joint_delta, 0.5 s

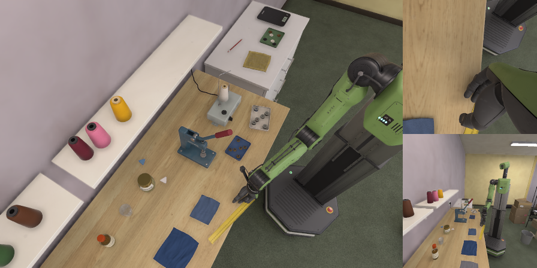R joints 19 0 69 -77 -170, 566 -192 919, 74 -10 -67, -65 13 -75, 29, tips 15 25 124, 24 69 125, 6 69 126, -10 40 67. Torso joints 933. Camera 881 -30 2124, -29 -40 -87, -78 62 -2

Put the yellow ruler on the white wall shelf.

R367449644656510501t500500500i500500500m500500500r500499499
